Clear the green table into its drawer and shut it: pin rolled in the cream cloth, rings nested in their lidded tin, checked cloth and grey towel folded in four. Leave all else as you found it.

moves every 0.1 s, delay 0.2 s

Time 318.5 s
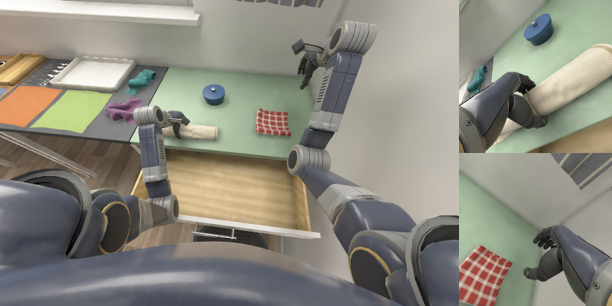C560 R570591383502599514512486598060t515509624i521584625m504584625r487584622l473587609e557600299 L445643364500600500487500401059t515492624i521420625m504416625r487414622l473398603e447629271 E507560

Lt500496500i500505500m500505500r500505500
Lt500496500i500504500m500505500r500505500
Lt500496500i500505500m500505500r500505500
Lt500496500m500505500r500505500
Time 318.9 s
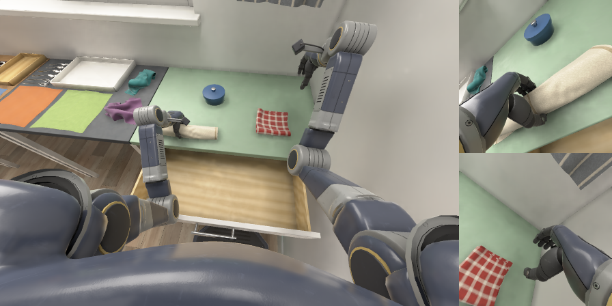C560 R570591383502599514512486598060t515509624i521584625m504584625r487584622l473587609e557600299 L445643364500600500488500401049t515487624i521425625m504422625r488420622l473398603e447629271 E507560

Li500504500m500505500r500505500
Lt500497500i500504500m500505500r500505500
Lt500496500i500505500m500505500r500505500
Li500505500m500505500r500505500
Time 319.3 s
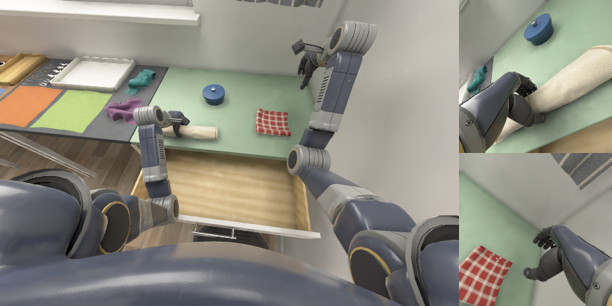C560 R570591383502599514512486598060t515509624i521584625m504584625r487584622l473587609e557600299 L445643364500600500488500401042t515485624i521428625m504428625r488426622l472398603e447629271 E507560

Li500506500m500506500r500505500
Lt500500499i500507500m500506500r500505500
Li500508499m500507499r500506500
Lt500499500i500509499m500507499r500506500
